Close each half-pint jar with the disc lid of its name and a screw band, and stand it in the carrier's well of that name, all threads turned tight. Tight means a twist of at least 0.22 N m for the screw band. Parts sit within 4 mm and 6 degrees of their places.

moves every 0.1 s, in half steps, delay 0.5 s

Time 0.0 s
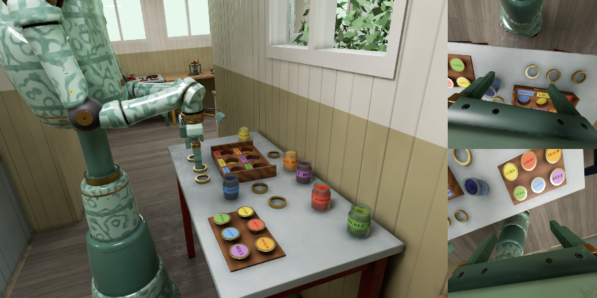C523 R474599459500600500517500401110e405549434 L457610526500600500483500599110e388548546

hold
L504496498499502498500
L518488497500508496500
L540472492504518488500
L568452486504530479500
L592430476507542469500
L610408468510554461500e563482526
L617386459516564455500e572474533
L619368452525574451500e579464535
L615352443534582445500e585454534
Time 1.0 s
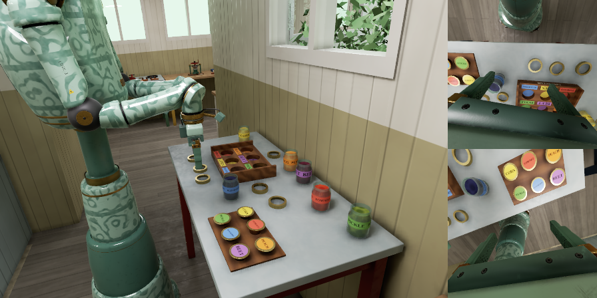C523 R474599459500600501517500401110e405549434 L463606525506600501493499600110e390548546

L601344435542588444500e589444537
L582340430551590445500e588434542
L561344428561592443500e589422544
L543356431572590443500e583412544
R498498501 L525374438579586444500e574402543
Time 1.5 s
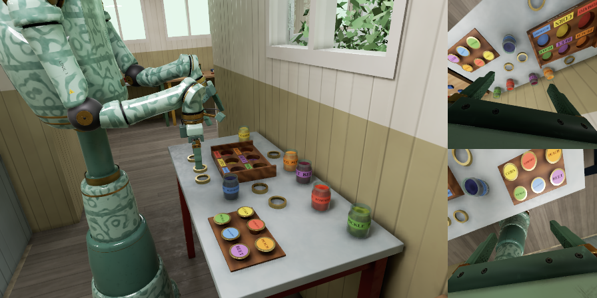C523 R474599459500600501517500401110e405549434 L493577515544590502544476587110e407542552

L511394448582580447500e563398543
L502416462586574450500e554392543
L496434480587566454500e543392543
L494452496587558458500e533392538
L495464509582550462500e522396534
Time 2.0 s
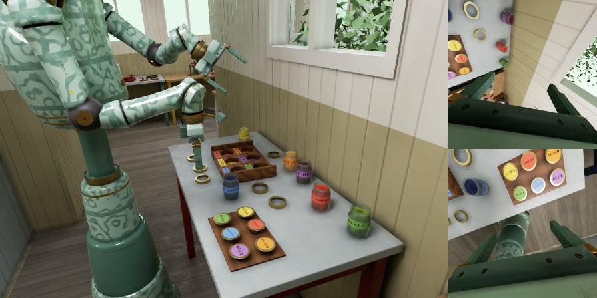C523 R474599459500600500517500401110e405549434 L511538497580559490559420506110e430523563

L498474520575542467500e514404529
L498482527569534474500e507414523
L499488530560526478500e501426523
L502490532549520482500e498438520
L502494527536516488500e496454512
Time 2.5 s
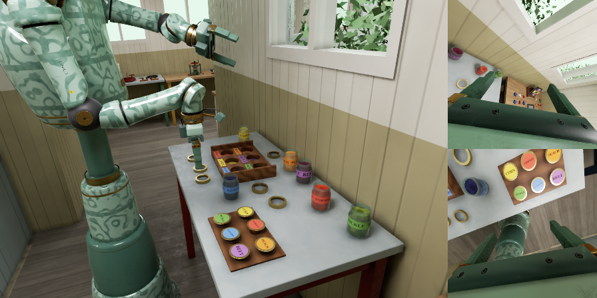C523 R474599459500600500517500401110e405549434 L511519490589537473503438422110e443496573

L502494521525510492500
L500494511516504496500
hold
L497500499
hold
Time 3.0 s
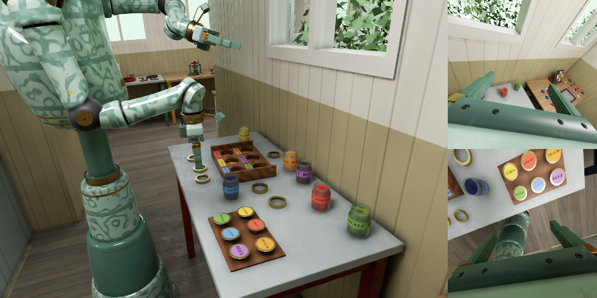C523 R474599459500600501517501401110e405549434 L511515498589534469471490405110e445474580

hold
hold
R502500499499500498500
R509498496498498496500 L500498500
R518496491497494493500
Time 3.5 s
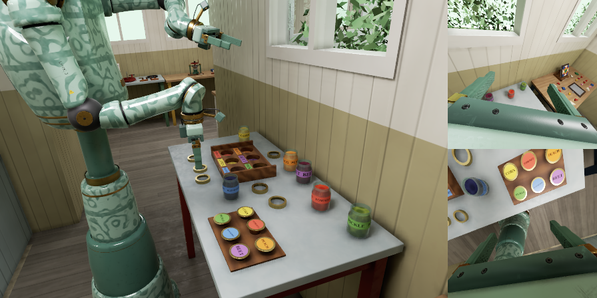C523 R474599459500600501517501401110e405549434 L511514499589534470468500405110e444470581

R529496486495490487500
R538494482492488481500e510496481
R547490479488486477500e511496480
R557486477487482473500e517496472
R567480473483476470500e520494464
R576474469481470464500e522490459
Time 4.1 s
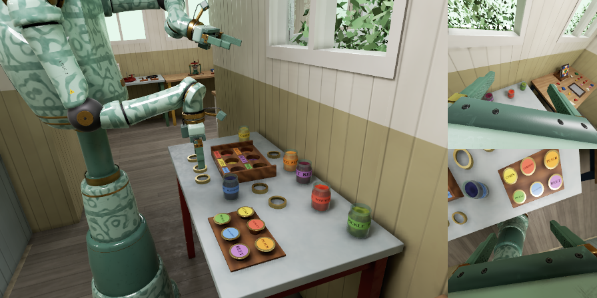C523 R476598458504600499519498402110e406549433 L511514500589534470468500405110e444470581

R584466468477466460500e522488452
R589458470471460456500e525486449
R591448474467454455500e525482445
R592438478463448452500e526478442
R589430485456440451500e525472438
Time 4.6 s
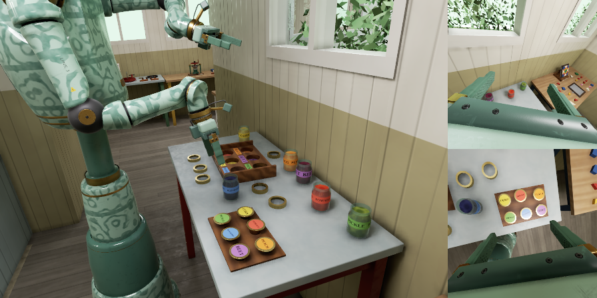C523 R491595452528595490534480408110e410548426 L511514500589534470468500405110e444470581

R582422495449434449500e523468435
R569420504443428450500e522464433
R554420517437424450500e522458433
R537426528431420452500e522454433
R521432537427418452500e521450435
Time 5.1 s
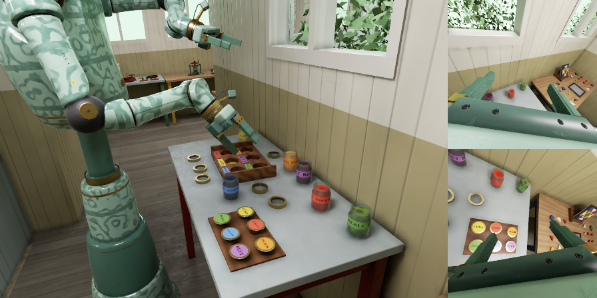C523 R515582445569571485550439438110e417543413 L511514500589534470468500405110e444470581

R505436543422414452500e520446438
R490442545419414451500e520442442
R478450541417414450500e520442449
R470456534417416450500
R464458523418418447500
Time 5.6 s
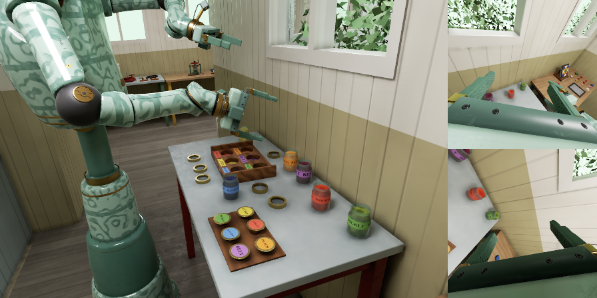C523 R530562449594532514530406515110e424533396 L511514500589534470468500405110e444469581

R460466508418420447500
R458476491419422449500
R460482471418424453500
R460490449420428457500e511442474
R462496429423432464500e504448477
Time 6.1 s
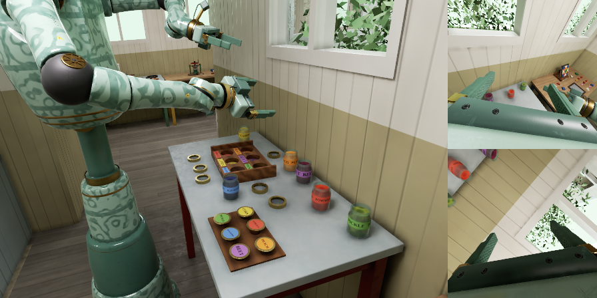C523 R526549459575521563455447572110e429518382 L511514500589534470468500405110e444470581

R466500410425436470500e502448478
R469496396428442477500e500448478
R471492387433448484500e494452479
R471486382438456491500e492458481
R471482380443462497500e491458482
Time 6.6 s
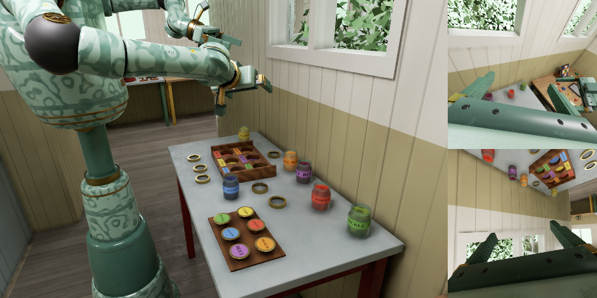C523 R516545451539550577408523532110e433503373 L511514500589534470468500405110e444470581

R470474383449466501500e490464485
R470468389455472505500e488466486
R469466398460478508500e487474488
R469466407464482508500
R469466420469486508500
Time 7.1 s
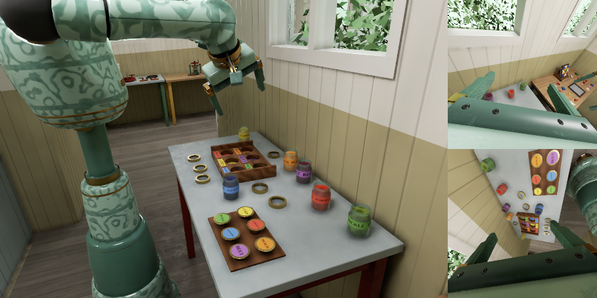C523 R509544423520585548414539467110e431490367 L511514500589534470468500405110e444469581

R471468430476490510500
R474468441480492510500
R477474453484494509500
R482478466487496505500
R486484476491498504500
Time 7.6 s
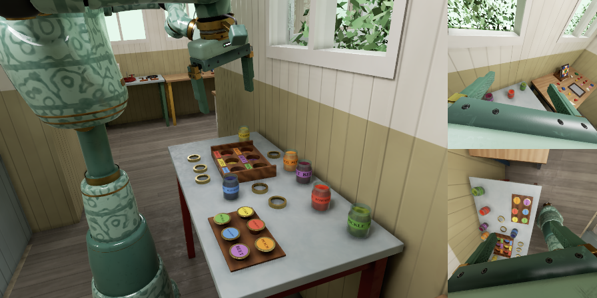C523 R501536395508598517423517438110e427482363 L511514500589534470468500405110e444469581

R490490487
R495496493499500503500
R497498499
hold
hold
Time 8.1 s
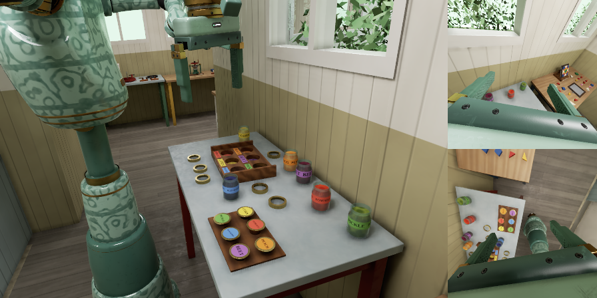C523 R495529382501600501426502432110e424477361 L511514500589534470468500405110e444469581

hold
hold
hold
R498498501
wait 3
L498502501
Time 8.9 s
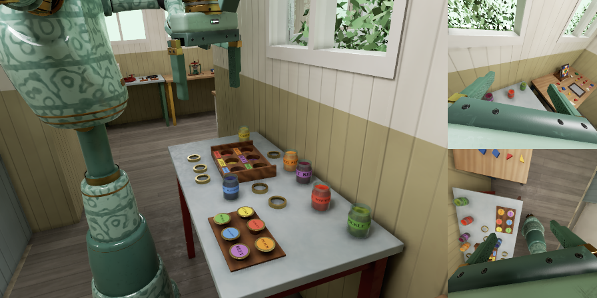C523 R494528380500600500426500432110e424476361 L511514500589534470468500405110e444469581

R500504500e500510500 L498506501e499512503
R500512500e500516500 L500512500e500524504
R498520501e500524500 L500518500e498532505
R498524501e500528500 L500524500e498536505
R498532501e500534500 L498532501e498544505
R500538500e500538500 L498538501e498548505
R500544500e500542500 L498542501e500554504
R498548501e500546500 L499548498e499558503
R498554501e500546500 L499554498e499562503
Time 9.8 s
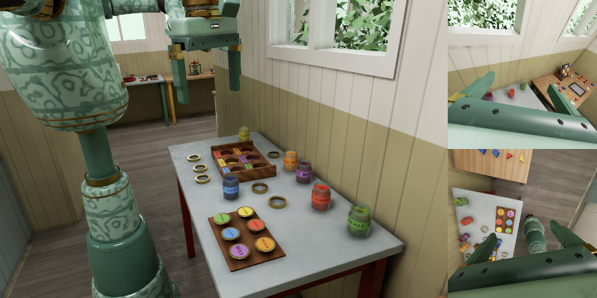C523 R494530380500600500426500432110e424479361 L511517500589534470468500405110e444474581

R500548500e500544500 L500548500e499554503
R500544500e500542500 L499544503e500550504
R498544501e500544500 L498544501e499552503
R498540501e500542500 L498542501e499548503
R498536501e500538500 L500536500e499542503
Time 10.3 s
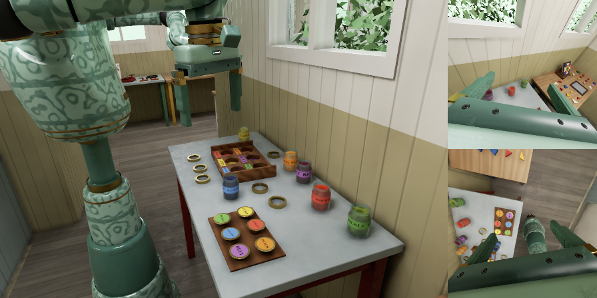C523 R494541380500600500426500432110e424490361 L511528500589534470468500405110e444487582

R500532500e500534500 L500532500e499538503
R500530500e500530500 L498530501e500536504
R498536501e500536500 L498536501e501540502
R498538501e500540500 L498540501e501544502
R498538501e500540500 L500538500e501544502
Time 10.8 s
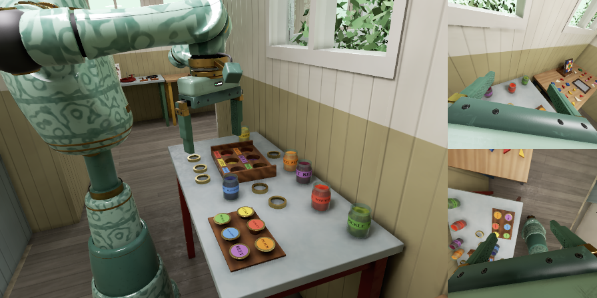C523 R494554380500600500426500432110e424501361 L511540500589534470468500405110e444501583

R500538500e500540500 L500538500e501546502
R500540500e500542500 L500538500e501546502
R500538500e500540500 L498538501e502544504
R498542501e500542500 L498542501e502548504
R498546501e500546500 L500548500e501554502
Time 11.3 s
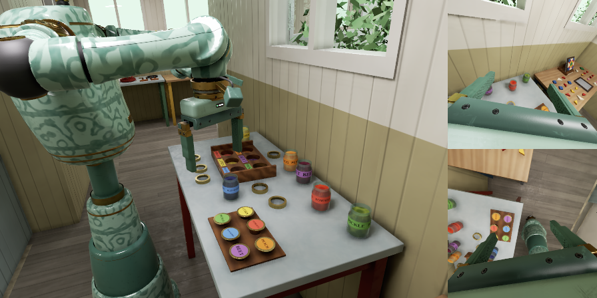C523 R494564380500600500426500432110e424511361 L511550500589534470468500405110e444512583

R498542501e500542500 L500542500e501548502
R500534500e502536499 L500532500e502538504
R500538500e502538499 L498538501e502544504
R498540501e500542500 L498542501e502548504
R498538501e500540500 L500538500e502544504
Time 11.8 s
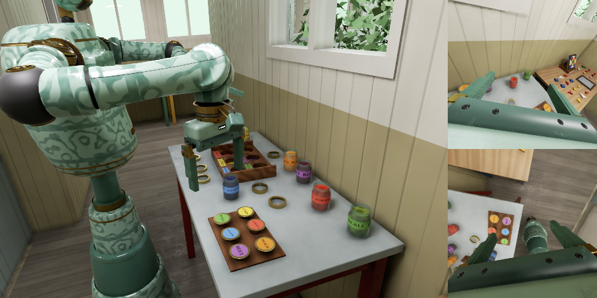C523 R494574380500600500426500432110e424522361 L511561500589534470468500405110e444524584

R500536500e502534499 L500536500e503542503
R500542500e502538499 L497542499e503548503
R498542501e502542499 L498542501e503550503
R498542501e502544499 L500542500e503550503
R500542500e502542499 L500544500e503550503
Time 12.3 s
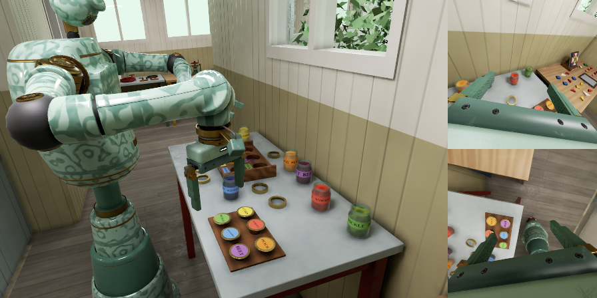C523 R494585380500600500426500432110e424533361 L511572500589534470468500405110e444537584

R500540500e502540499 L500540500e503548503
R500536500e502538499 L498536501e504546505
R498540501e502542499 L498540501e504550505
R498542501e502542499 L500542500e504550505
R497542499e502538499 L500540500e503548503
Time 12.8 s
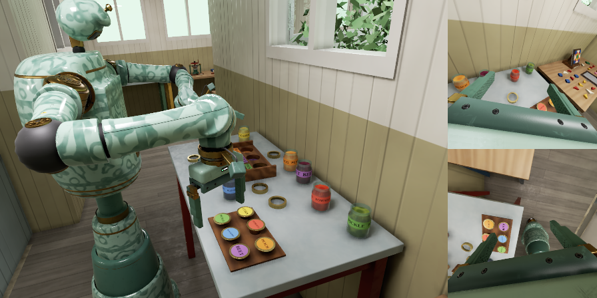C523 R494596380500600500426500432110e424543361 L511582500589534470468500405110e445549585

R500534500e502534499 L500534500e504542505
R500534500e502534499 L498534501e504544505
R498538501e502536499 L498538501e504548505
R498538501e502536499 L500538500e506548504
R498538501e502536499 L500538500e506550504
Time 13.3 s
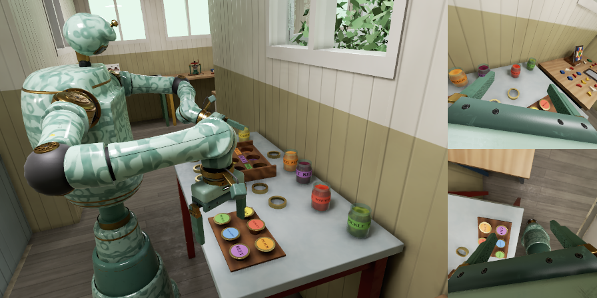C523 R494607380500600500426500432110e424554360 L511594500589535470468500405110e446562585

R500538500e502536499 L500538500e506550504
R500536500e502536499 L498536501e506550504
R500532500e502536499 L498532501e506548504
R498526501e501534497 L498526501e506546504
R498518501e499524498 L499518498e506536504
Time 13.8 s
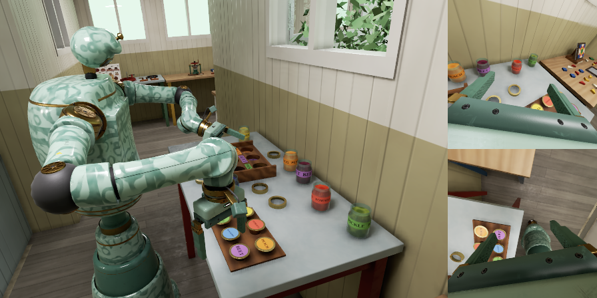C523 R494617380500600500426500432110e424563360 L511604500589534470468500405110e447574586

R498510501e500514500 L497512499e503526501
R498504501 Le499514503
hold
hold
R500502500
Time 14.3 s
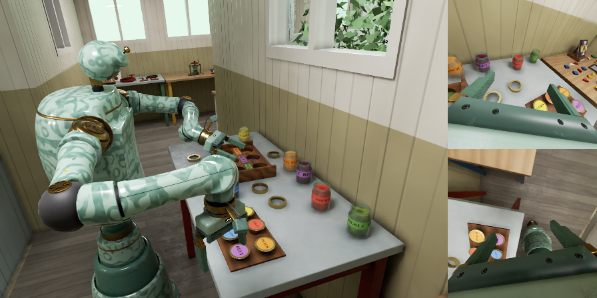C523 R494626380500600500426500432110e424573359 L511613500589534470468500405110e449587587

hold
R500500500500500500468 L500500500500500500490
R499502509 L494508502
R500506522 L485522506498498501500
R502512547498498501500 L473548513498496501500
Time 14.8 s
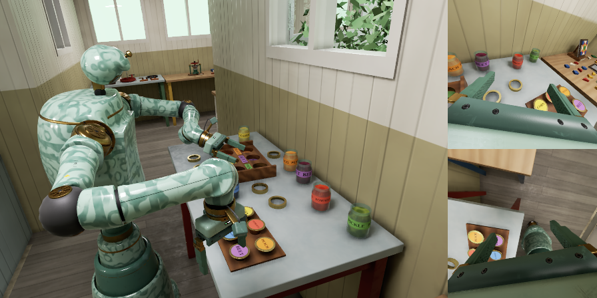C523 R494628380500600501426500432110e424575359 L511614500589534470468500405110e449591587

R504518569498496501500 L460572518499492498500
R506524588500494500500 L456582520499492498500
R505526597500494500500 L458580519500492500500
R505528602500494500500 L469564513500494500500
R507528601500494500500 L483542507500496500500
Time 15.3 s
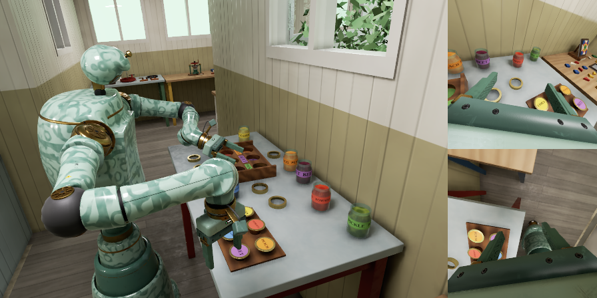C523 R495629383500600500426500432078e425575359 L509617500589535470468500405100e449592587

R507530601500494500500 L494522502
R507530601 L498510501500498500500
R506534599500496500500
R504540595500494500500
R503544581502494499500
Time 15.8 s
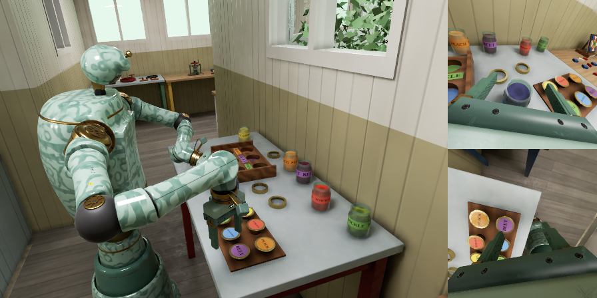C523 R496635408500600500430499429078e435583364 L500636505591534476474500403100e442607589

R503546559502494499500
R503540533
R501530513
R498518501
R497508499
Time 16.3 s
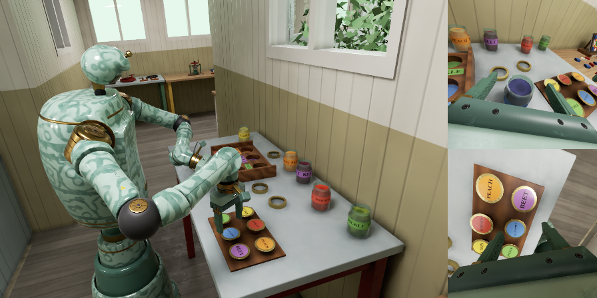C523 R497645434499600499433499425078e450594377 L499639505591534477476500403100e441609588

hold
hold
R500504500 L502508499
R497508499 L506522498
R497516499 L509542496
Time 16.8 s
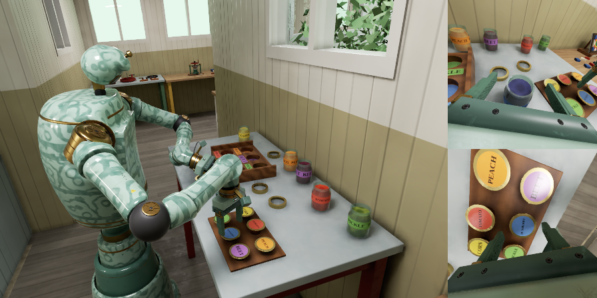C523 R498653440500600500435500424078e453600382 L499639505591534477476500403100e441609588

R496522502 L512558497e499512487
R496526502 L508560499
R498522501 L506554500
R497514499 L502540499
R498506501 L500524500
R500504500 L498510501
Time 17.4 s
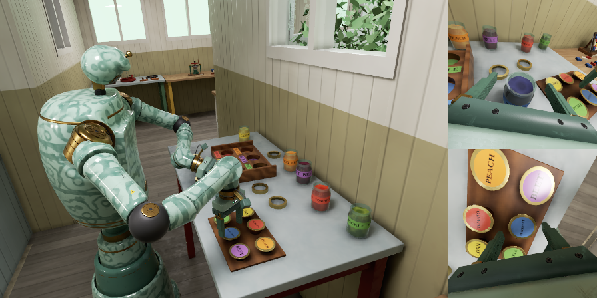C523 R497655440500600500435500424078e452601382 L501643505591534477476500403100e440611587

L498504501
hold
R497500499499500498477 L500500500498500501460
L500500500498500501460
L500498500500500500460
